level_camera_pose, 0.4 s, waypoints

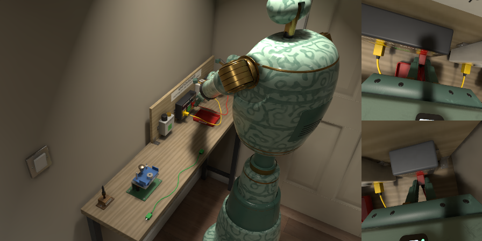R 244 1057 1830, -41 88 23, 49 1 87, 17. L 119 1056 1615, -40 88 24, 50 -1 87, 17. Base. Camera 1982, 1 59 81, 100 -2 0
R561764707459588523549501587017 L530764654460588524550499587017 B500500500

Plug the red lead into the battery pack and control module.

R561764708459588523549501587000 L527765656460588524550499587000
